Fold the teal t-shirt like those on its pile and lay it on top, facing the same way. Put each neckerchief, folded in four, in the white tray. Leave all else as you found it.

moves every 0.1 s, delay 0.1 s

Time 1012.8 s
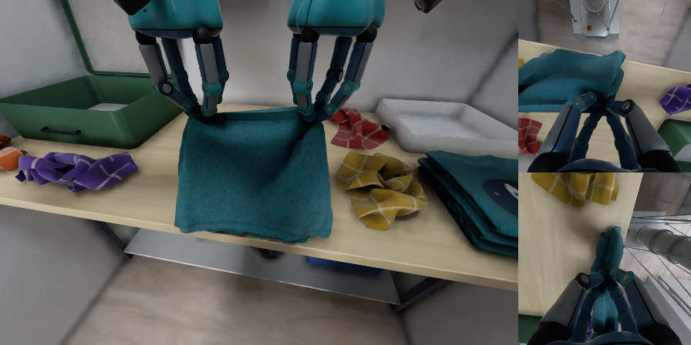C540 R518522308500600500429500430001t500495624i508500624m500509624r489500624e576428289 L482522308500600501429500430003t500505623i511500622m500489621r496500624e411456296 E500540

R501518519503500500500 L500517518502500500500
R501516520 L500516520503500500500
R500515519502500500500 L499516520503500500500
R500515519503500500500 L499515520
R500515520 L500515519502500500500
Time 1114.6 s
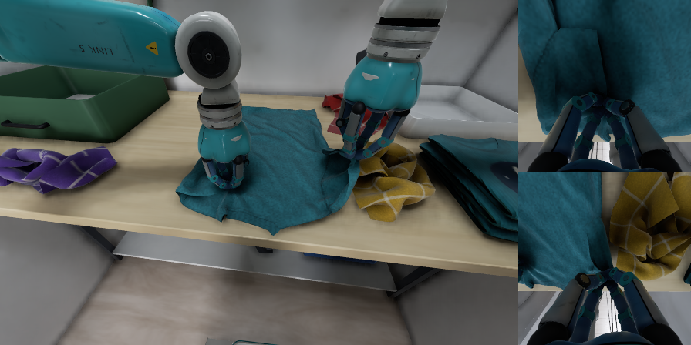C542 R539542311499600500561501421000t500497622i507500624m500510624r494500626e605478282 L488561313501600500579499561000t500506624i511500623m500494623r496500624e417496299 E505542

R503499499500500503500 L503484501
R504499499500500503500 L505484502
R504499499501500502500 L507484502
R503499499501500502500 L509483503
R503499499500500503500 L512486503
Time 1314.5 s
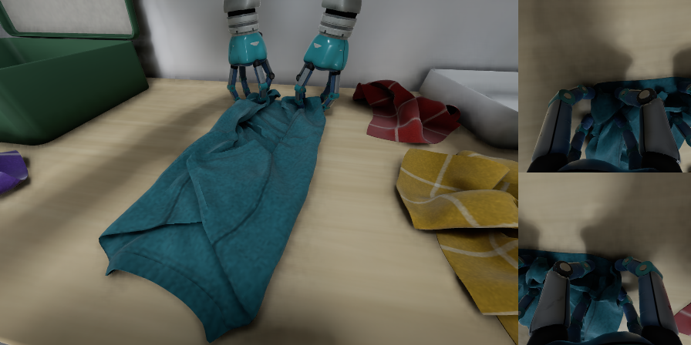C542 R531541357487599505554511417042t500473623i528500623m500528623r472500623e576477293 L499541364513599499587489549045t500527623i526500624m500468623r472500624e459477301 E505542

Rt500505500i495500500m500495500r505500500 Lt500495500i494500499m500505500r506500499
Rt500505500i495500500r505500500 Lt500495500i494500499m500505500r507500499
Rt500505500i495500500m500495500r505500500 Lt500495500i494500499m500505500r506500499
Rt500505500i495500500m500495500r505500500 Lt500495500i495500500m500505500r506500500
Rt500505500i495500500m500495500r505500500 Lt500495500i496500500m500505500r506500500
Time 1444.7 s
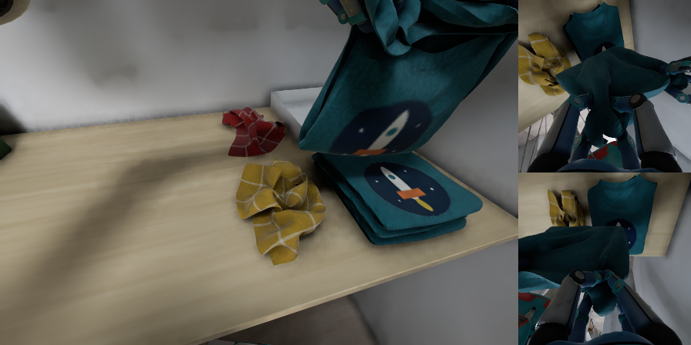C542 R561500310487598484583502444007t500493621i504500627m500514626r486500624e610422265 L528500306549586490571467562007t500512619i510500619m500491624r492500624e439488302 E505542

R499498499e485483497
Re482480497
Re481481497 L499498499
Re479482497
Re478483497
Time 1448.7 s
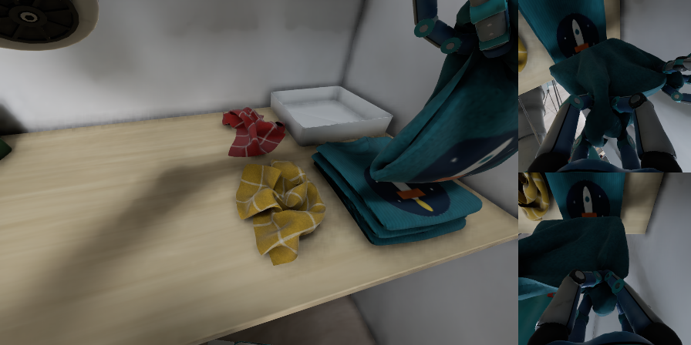C542 R583503303500594465585482450007t500494621i504500627m500514626r486500624e614423263 L551503297556579477564476573006t500512619i510500619m500491624r492500624e456491297 E505542

hold
hold
Re497498500
Re491492501
Re487487501
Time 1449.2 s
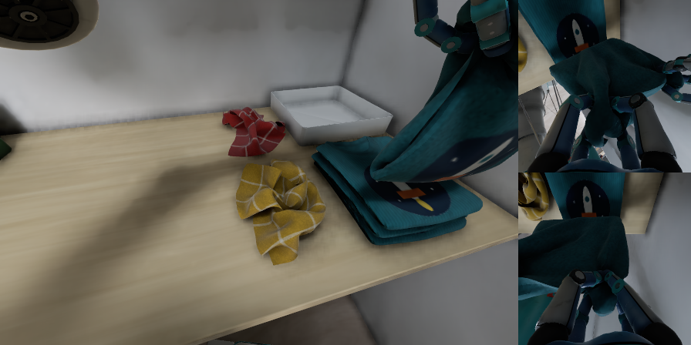C542 R583503303500594465585482450007t500494621i504500627m500514626r486500624e613422263 L551503297556579477564476573006t500512619i510500619m500491624r492500624e456491297 E505542

Re484485501
Re484487501
hold
hold
hold
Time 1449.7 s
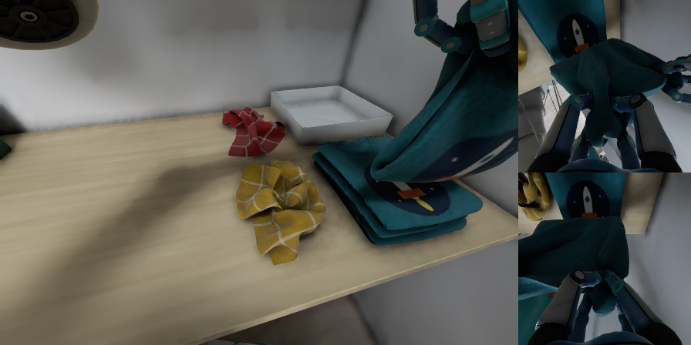C542 R583503303500594465585482450007t500494621i504500627m500514626r486500624e606416263 L551503297556579477564476573006t500512619i510500619m500491624r492500624e456491297 E505542

hold
R501499498499500498500 L501499497499500499500
R502499496499500495500 L502499496498500499500
R503500494498501491500e496500503 L503500494496500498500
R503501492498502488500e497503505 L504501492495500497500
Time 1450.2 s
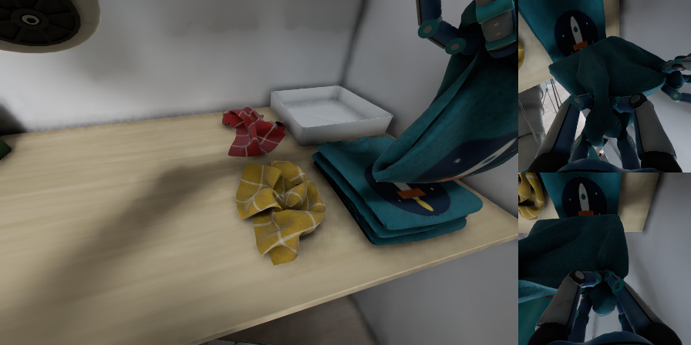C542 R584503303504593464584477450007t500494621i504500626m500514626r486500624e605415264 L551503296557578475564477574006t500512619i510500619m500491624r492500624e456491297 E505542

R504502491497502486500e496503506 L504502491495500497500
R504503490497501486500e494504507 L504503490495500497500
R504505489497501489500e498505506 L504505490495500498500
R504506489497500494500e502506504 L505506489496500499500
R505507490497500496500e503507503 L505507489496500499500
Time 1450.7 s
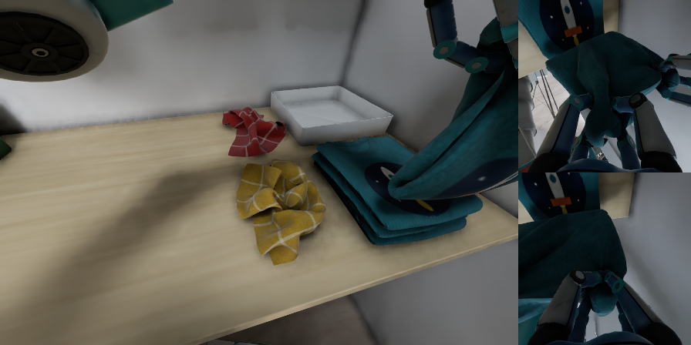C542 R586506298524588458575456450007t500494621i503500626m500514626r486500624e604418267 L554506291561573468563481576006t500511619i510500619m500491624r492500624e457496294 E505542

R504507491497500497500e504509504 L503507491497500499500
R502506493498500498500i475500484e504507503 L501506493498500499500
R501504494498500498500e504507503 L501504495498500500500
R501502496e502505502 L501502497
L500500498
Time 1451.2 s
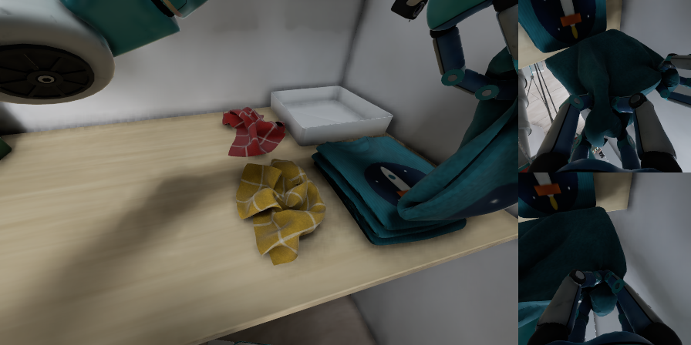C542 R588509294528585454573450453007t500494621i503500626m500514626r486500624e606421268 L555509287561571464563484576006t500511619i510500619m500491624r491500624e458500292 E505542

hold
L499498499
hold
hold
hold
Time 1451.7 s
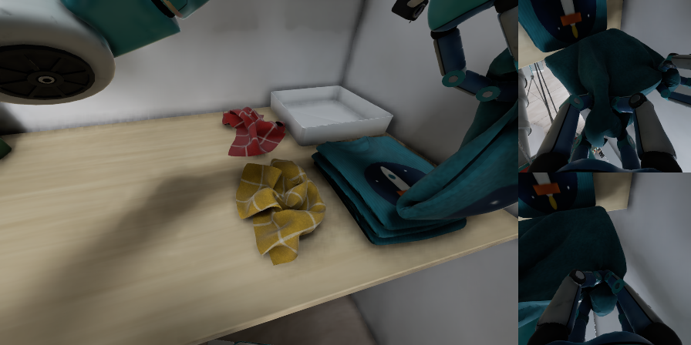C542 R588509294528585454573451453007t500494621i503500626m500514626r486500624e606421268 L555509287561571464563484576006t500511619i510500619m500491624r491500624e458500292 E505542

hold
R500502499 L500502499
R500506499e504507503 L500505499
R500509499e506511504 L499509499500499500500
R500511500500499500500e506512504 L499512499
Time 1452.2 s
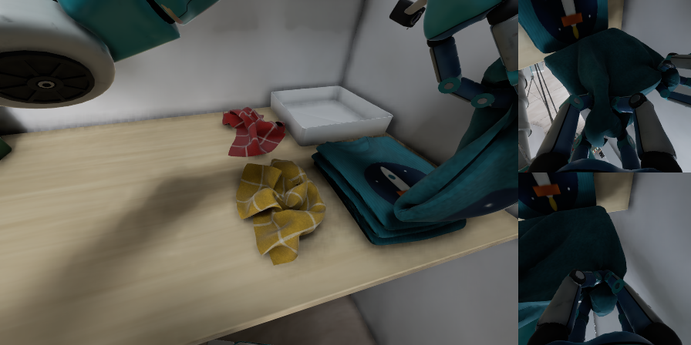C542 R588511294528585454573451453007t500494621i503500626m500514626r486500624e607423269 L556511287561571464563484576006t500511619i510500619m500491624r491500624e458501292 E505542

R500511500e504512505 L499511499500499500500
R500510501e503511505 L499509500
R499507504e502510505 L499507502500499500500
R498504507500500501500e501510505 L498505506
R497503511 L496503511
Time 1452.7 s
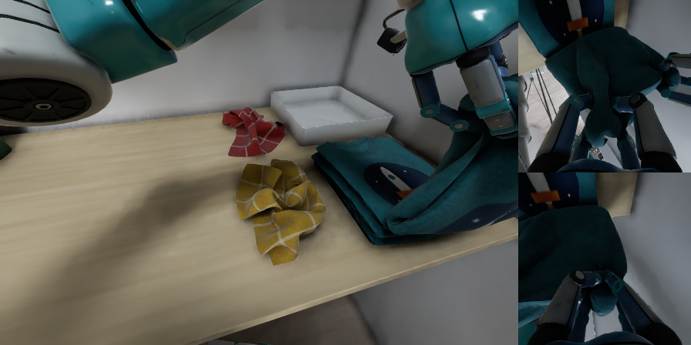C542 R587517296528585455574451453007t500494621i503500626m500514626r486500624e609429272 L555517288562571466561484577006t500511619i510500619m500491624r491500624e456504291 E505542

R497502513500500501500 L495501514
R496501516 L495501516
R495502516500499501500 L495502517
R496502515 L495502516
R496503514500500502500 L495502514
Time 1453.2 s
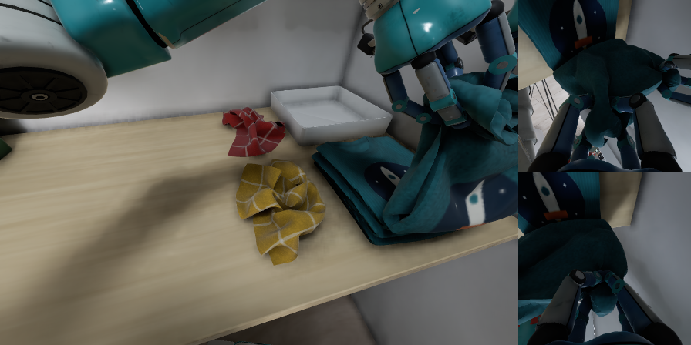C542 R585519304526585455575453454007t500494621i503500626m500514626r486500624e605434276 L553519296562571466561484577006t500511619i510500619m500491624r491500624e455503292 E505542

R496503513 L496503512
R497504512501500501500 L496504512501500500500
R497505512501500501500 L496504513
R497505512501500502500 L496504513
R497505512 L496505512501499500500
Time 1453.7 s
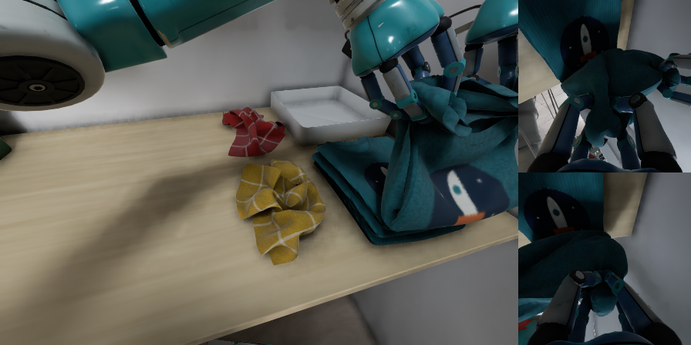C542 R583522311524586455576455454007t500494621i503500626m500514626r486500624e602438280 L551522304562571466562483577006t500511619i510500619m500491624r491500624e454502293 E505542

R497505512501500501500 L496505512
R497505512501500501500 L496506512501500500500
R497506511 L496506511
R497506511501500502500 L497506510501500501500
R497507511 L497506511
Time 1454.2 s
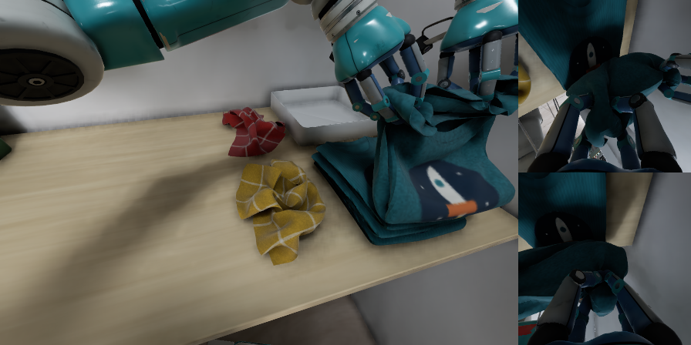C542 R581526319521587456577457453007t500494621i503500626m500514626r486500624e598444284 L549526311562572467561482577006t500511619i510500619m500491624r491500624e454501293 E505542

R497507510501500502500 L497507510501500500500
R497507509 L496507510501500500500
R498508509501500501500 L496508510501499500500
R498508510501500502500 L497508509502499500500
R498509509 L497509509
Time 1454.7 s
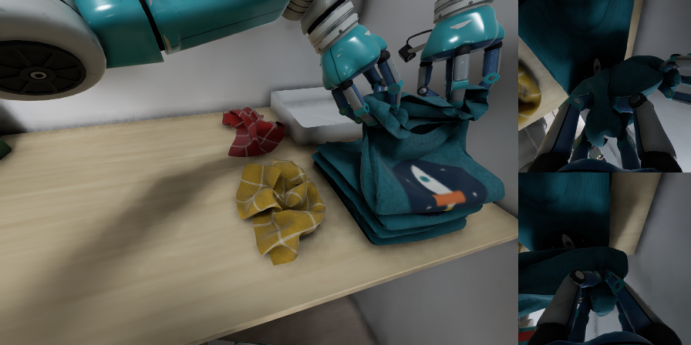C542 R580531325518589457579461452007t500494621i503500626m500514626r486500624e595450286 L548531317562572469561481577006t500511619i510500619m500491624r491500624e455500294 E505542

R497509509501500501500 L497509509
R497509508501499501500 L497509508501500500500
R498508506501500501500 L497508506
R499506504500500501500 L498506504501500501500
R500504503500500501500 L499503503
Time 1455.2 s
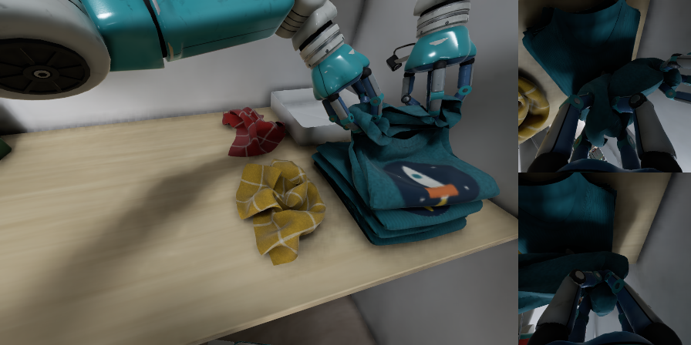C542 R579536329516589458580463452007t500494621i503500626m500514626r486500624e591457289 L546537322561573470561480576006t500511619i510500619m500491624r491500624e456499293 E505542

R500501502 L499501502
hold
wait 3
R500499499
hold
R499500501501500501500 L499500501
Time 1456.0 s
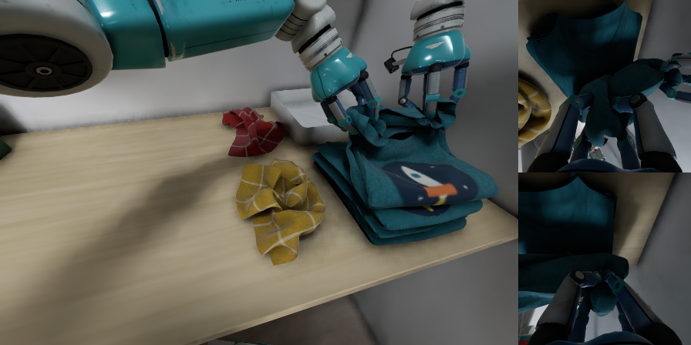C542 R578537330515590458580464452007t500494621i503500626m500514626r486500624e590459289 L546538323561574470562480576006t500511619i510500619m500491624r491500624e457499293 E505542

R499502503 L498502503501500501500
R499504504501500501500 L498504505
R498506505501500502500 L498506505502500501500
R498507506502499502500 L497507506502500502500
R498508507502499502500 L497508507502500502500
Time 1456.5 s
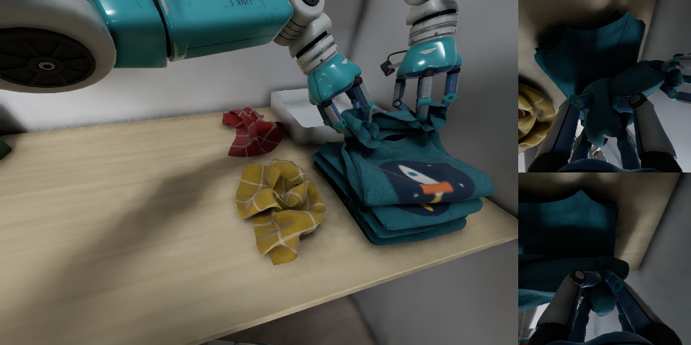C542 R578540333513591460581467452007t500494621i504500626m500514626r486500624e589461290 L545541325560575472562479576006t500511619i510500619m500491624r491500624e458498293 E505542

R498509507502500503500 L498508507502499502500
R498509506502500503500 L498509506502499502500
R498509506502500502500 L498509506502500502500
R498509506502500502500 L498509505502500503500
R499509505502500503500 L498508505503499503500
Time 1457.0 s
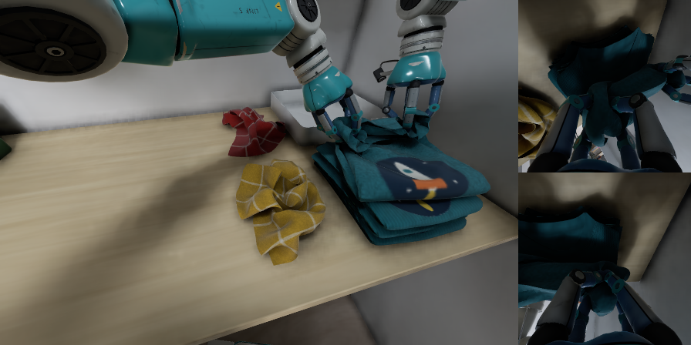C542 R576546337509593463583472451007t500494621i504500626m500514626r486500624e586468291 L544546329557578474563479575006t500511619i510500619m500491624r491500624e463495292 E505542

R500507503503499502500 L498507504503499502500
R499505502502499501500 L498506502502500502500
R499503502501500501500 L499504501
L499502501
hold
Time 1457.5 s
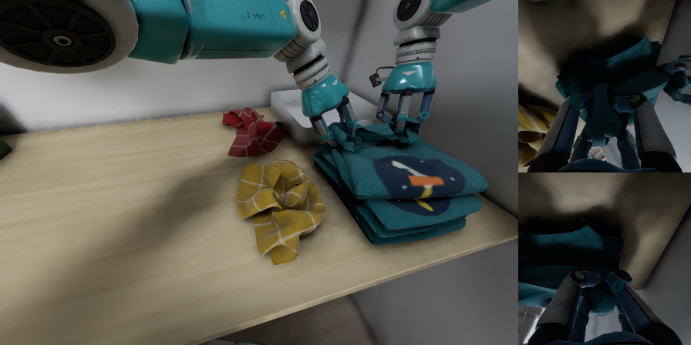C542 R576550339506594466584477451007t500494621i504500627m500514626r486500624e584472291 L544550331554581477563479575006t500511619i510500619m500491624r491500624e466494291 E505542

hold
R501499499
R501499499500499500500 L500500499500499500500
R501499498 L500500497499498500500
R500498497499498499500 L500500495499497500500
R501498496498497499500 L502500492498497500500
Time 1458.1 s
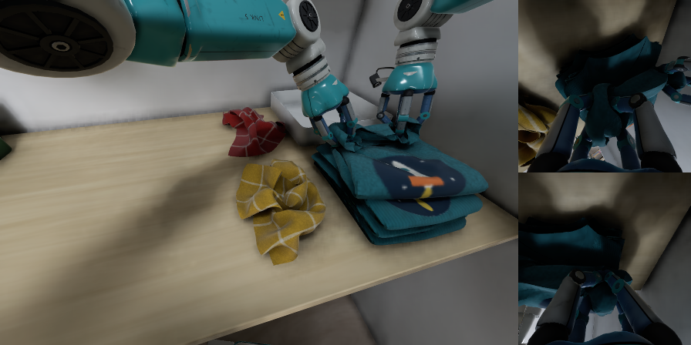C542 R576550338507594466584477452007t500494621i504500627m500514626r486500624e585472291 L544550331555580477562479576006t500511619i510500619m500491624r491500624e465495291 E505542

R501499496497496500500 L502500490498496500500
R502499495497496500500 L502500490497496500500
R501498495498496499500 L502500490497496499500
R501497496498497499500 L502499490497497499500
R501498496499498499500 L501499491498498500500e496509497
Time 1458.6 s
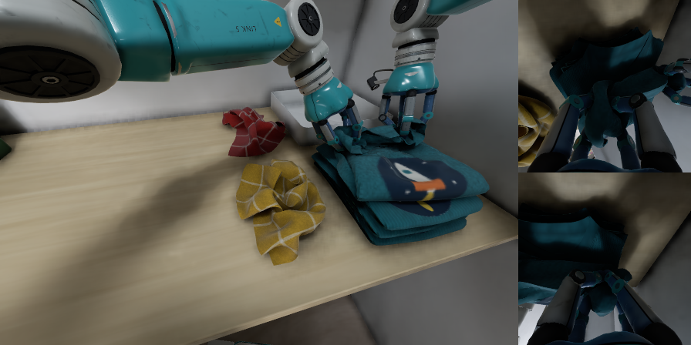C542 R577549336510592462587473459007t500494621i504500627m500514626r486500624e584472291 L545550327557579478556482581006t500512619i510500619m500491624r492500624e460499292 E505542

R501499497499498500500 L501499494499498500500
L501499495
R500499498
L500499498499500500500
hold
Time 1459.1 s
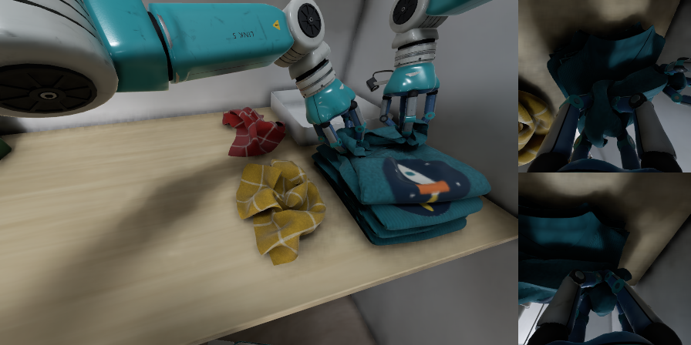C542 R577549336511591461588473462007t500494621i504500627m500514626r486500624e584472291 L545549325558579479554482582006t500512619i510500619m500491624r492500624e458502291 E505542

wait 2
Rt500507496i477500486m500474485r520500489 Lt500484489i474500479m500537467r538500466
Rt500499499i492500493m500486491r510500494 Lt500493496i486500491m500521484r522500483
Rt500489502i510500497m500501496r498500498 Lt500506502i505500501m500496496r497500496
Rt500485502i518500497m500507497r493500499 Lt500512504i513500504m500485499r485500499
Rt500485503i519500497m500508498r492500500 Lt500512504i514500504m500484500r484500499
Ri517500498m500507499r492500501 Lt500510503i513500503m500486501r485500500
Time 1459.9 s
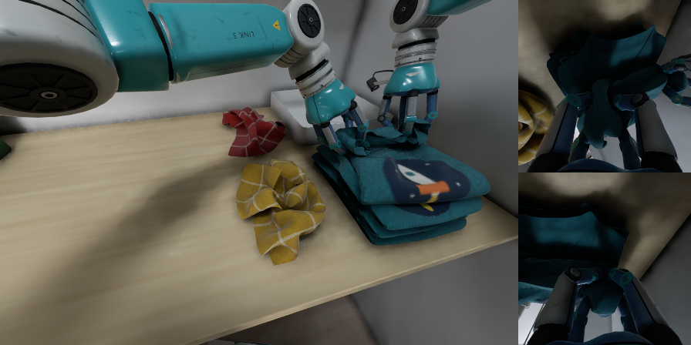C542 R577549336511591461588473461019t500485622i510500624m500516624r484500622e584472291 L545549325558579478554483582017t500518621i515500621m500487622r487500622e458502291 E505542

Rt500498501i507500500m500503500r496500501 Lt500506501i510500501m500494500r494500500
Rt500501500i501500501r499500500 Lt500502500i507500501m500499500r499500501
Ri501500501r501500500 Lt500498499i502500500r499500500
Rt500506498i495500499m500493498r507500498 L500499499t500492498i492500498m500506498r505500498
Rt500508497i491500497m500489496r512500496 Lt500487496i484500494m500513495r513500495
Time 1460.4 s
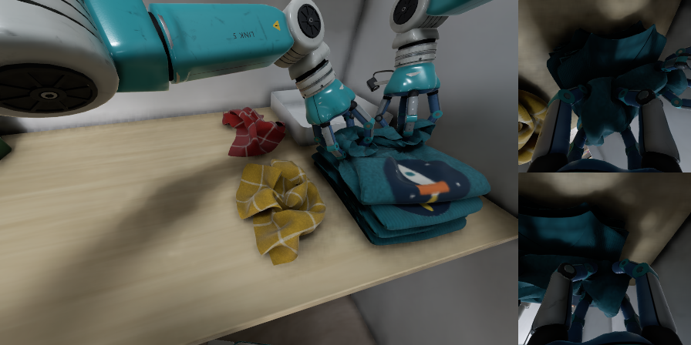C542 R577549336511591461588473461031t500478623i524500623m500522623r477500623e584472291 L545549325558579478554483582038t500527624i527500623m500475623r475500623e458502291 E505542

Rt500506498i493500497m500492497r509500497 Lt500485494i479500491m500518492r518500492
Ri497500499m500497499r504500499 Lt500491496i486500494m500512495r512500495
Rt500500501i501500501m500500501r500500501 Lt500497499i496500500m500503500r503500500
R500498500t500499501i503500501m500502501r499500501 L500498500t500500501i502500502m500496503r497500502
R500496501501500500500i503500501r499500501 L499496501501500500500t500501501i503500502m500495503r496500502
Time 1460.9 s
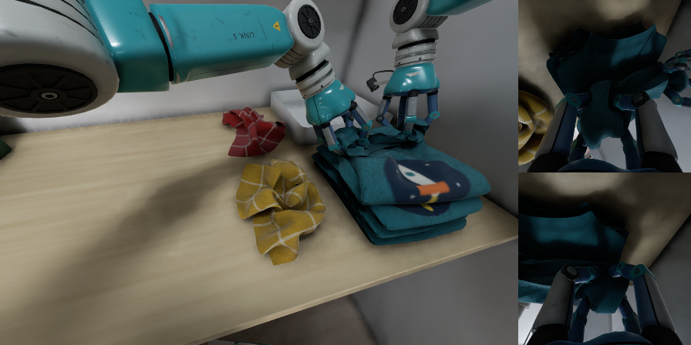C542 R577549336511591461588473462018t500484622i517500621m500515621r485500621e584472291 L545550325558579478554483582014t500516620i512500619m500488618r486500619e458502291 E505542

R499494501503501501500i502500501m500501501 L499494502503501501500t500500501i503500502r497500502
R499492503504501501500 L498493504504501502500t500500501i503500502m500497502r497500502
R498492505504501501500r499500500 L499491506504501501500m500497502
R498493506505501502500 L498493508505502501500m500498501
R498494507506502503500 L497495509506502502500i501500501
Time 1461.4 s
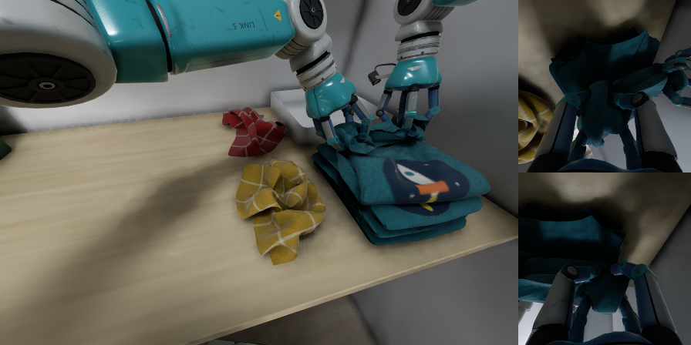C542 R576547338510593465588476459021t500483622i520500622m500517623r483500623e585469291 L545547327556580481556480581022t500518623i516500622m500482622r481500622e458500292 E505542

R498495508505502503500i501500500m500501500 L497496510506502502500
R498496509505501502500 L496496511506501502500
R497497509505501502500 L496496511505501502500
R497497509506502503500 L497496511506502501500
R498497509506502503500 L498497511506502501500
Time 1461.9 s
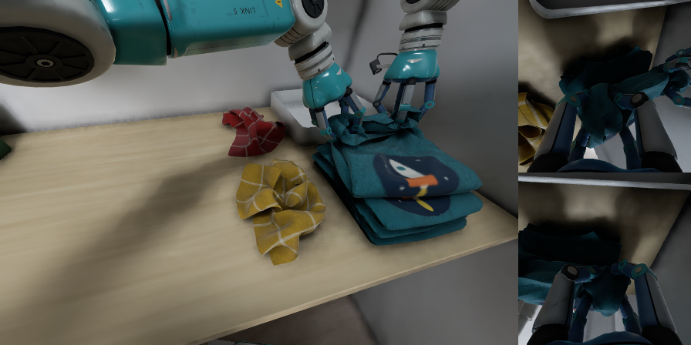C542 R575545343504597474588484455021t500483622i521500622m500518623r483500623e587467290 L543546334553584488559474576023t500518623i518500623m500481622r481500622e459496293 E505542

R498497510506501503500 L496497512506501502500
R497497510507500503500 L496496512507501502500r499500500
R497496510507500503500 L496497512508501502500i501500500
R496495512508500504500 L497496512509500502500
R497495513509499504500e504495499 L496495512509500502500
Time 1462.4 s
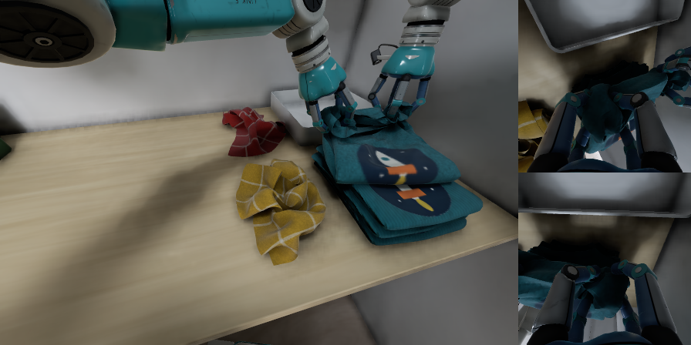C542 R573545349498599486588495452022t500483622i521500623m500518623r483500623e589466290 L541545341550586498562466571023t500518623i518500623m500481622r480500622e460493294 E505542

R497496511509499503500e504492499 L496495511509500503500
R497495508508500503500e508493497 L498495508508500503500
R498493504507500503500e510493497 L499493504507500502500e500499502
R500491502505500502500 L499491502505500501500e495501502
R499488501504500501500 L499489501504500500500
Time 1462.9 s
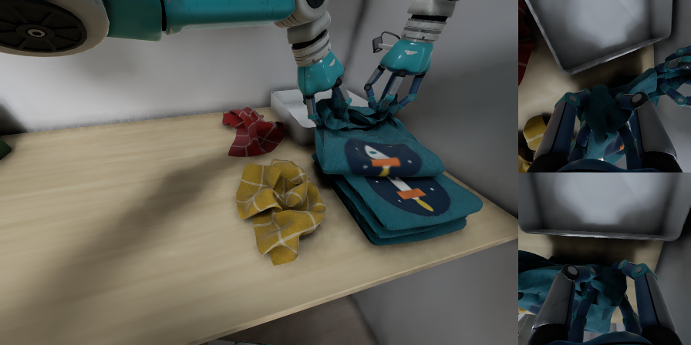C542 R572543355492600501588508453022t500483622i521500623m500518623r483500622e593462288 L540543346546588511564458565023t500518623i518500623m500481622r480500622e458492295 E505542

R499488500503500501500 L498488501503500501500
R500486501503500501500 L499486500503500501500
R500487499502500501500 L501487499
R500489499 L500489500502500500500
R500492499501500500500t500495501i501500501m500504501r496500501 L499492500
